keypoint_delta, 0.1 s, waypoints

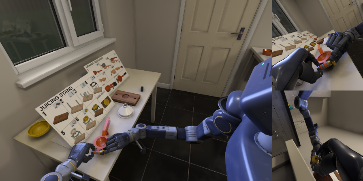R -175 628 375, -90 30 -31, -6 -80 -60, 17, tips 15 24 124, 15 69 125, 6 43 69, -10 41 60, -22 40 54. L -235 625 376, 19 86 48, -8 50 -86, 4, tips 15 -33 124, 16 -59 125, 7 -45 63, -10 -43 56, -22 -42 51. Base. Camera 671, -2 57 82, 100 3 0

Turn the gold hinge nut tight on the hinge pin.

R506482478505525551502544523t500500500m500500503r500500505l501499505 L501500500498498503497502496t504471487i506529486m500500500r500500500l500500500 B500500500
